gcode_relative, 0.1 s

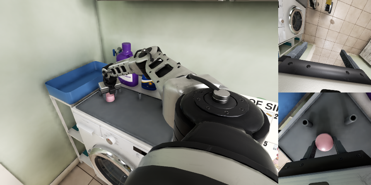R 536 -586 34, 29 -18 -94, -54 -84 0, 53. L 379 140 451, 0 0 -100, 0 100 0, 110. Base. Head -63 34. Camera 80 -79 512, 37 -74 -56, -89 -45 0

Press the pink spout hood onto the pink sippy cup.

T1 G91 G1 X0.0 Y0.0 Z0.0 A0.0 B0.0 C0.0 S40.2
